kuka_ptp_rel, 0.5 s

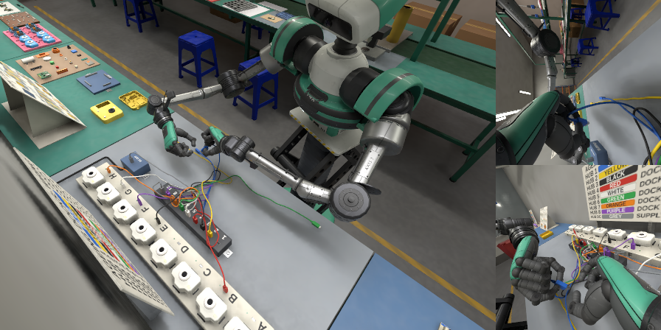R joints 45 28 -23 64 99 -96 -18, 490 -148 101, -64 51 -57, 63 78 0, 10, tips 18 29 106, 18 65 108, 6 43 74, -9 40 65, -21 39 60. L joints 62 29 -76 103 80 -31 -81, 464 -132 111, 62 -47 -62, 55 83 -8, 0, tips 17 -36 107, 19 -55 109, 7 -44 63, -10 -42 56, -22 -42 51. Torso joints 273. Base. Camera 721 516 796, -39 -55 -74, -85 52 6

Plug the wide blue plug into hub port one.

R: PTP_REL {A1 0.96, A2 -0.20, A3 -0.07, A4 -1.59, A5 -0.12, A6 -0.52, A7 -0.66}
R: GRIP(9.9)
